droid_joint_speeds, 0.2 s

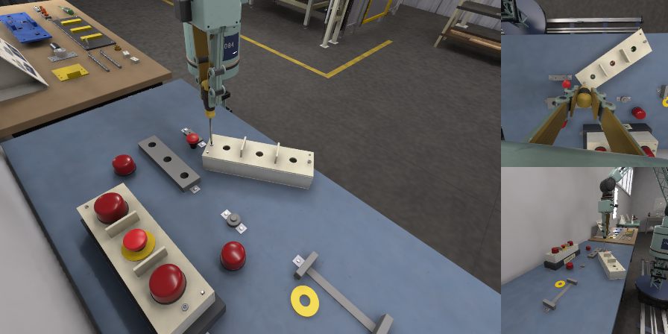R joints 42 40 93 0 46 58, 650 -549 233, 1 -1 -100, 99 -16 1, 30. Torso joints 226. Base. Camera 1085 -895 569, -43 53 -74, 72 69 8

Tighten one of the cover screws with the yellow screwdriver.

[0.00, 0.00, 0.01, -0.01, -0.02, 1.52, 0.88, 0.000, 0.000, 0.000, 0.00]
